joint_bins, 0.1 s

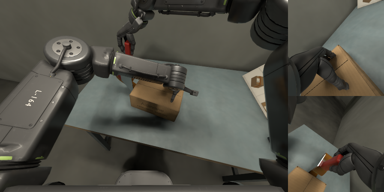R joints 126 9 -118 71 -41 50 161, 562 68 292, 3 -4 -100, 41 91 -3, 16, tips 12 22 105, 19 50 104, 5 51 103, -9 36 47, -18 35 43. L joints 101 0 -105 94 60 -64 83, 485 -152 114, 3 -1 -100, -91 41 -3, 81, tips 13 11 102, 17 -88 105, 4 -90 105, -11 -90 103, -23 -88 85. Torso joints 610. Base. Head 0 50. Camera 130 1 516, 64 0 -77, 0 -100 0

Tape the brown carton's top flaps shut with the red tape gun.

129 124 127 123 129 136 129 5 128 128 128 128 129 128 128 128 128 128 128 128 128 128 128 128 128 128 128 128 128 128 227 128 128 128 128 128 128 128 128 128 128 128 128 128 128 128 128 128 128 128 128 128
